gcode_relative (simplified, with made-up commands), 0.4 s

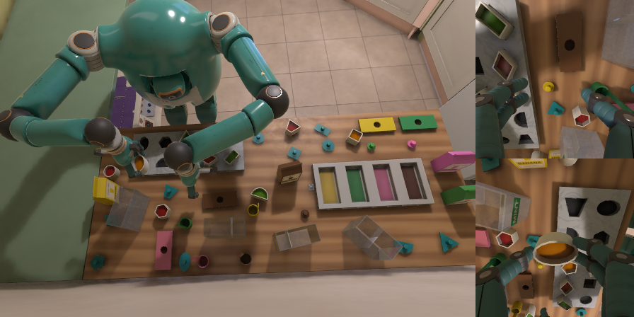R 425 -110 1023, 0 1 -100, -100 -3 0, 51, tips 0 -35 145, 12 32 147, -12 33 146. L 502 80 994, -1 0 -100, 99 -16 -1, 73, tips 0 45 145, 12 -44 146, -12 -44 147. Base. Camera 764 240 1841, -36 -2 -93, 10 99 -6

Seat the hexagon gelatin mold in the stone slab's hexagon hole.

T1 G91 G1 X0.0 Y0.0 Z0.0 A0.0 B0.0 C0.0 S36.1
T2 G91 G1 X0.0 Y0.0 Z0.0 A0.0 B0.0 C0.0 S72.9
M100 (base) -61.5 -18.4 -12.2
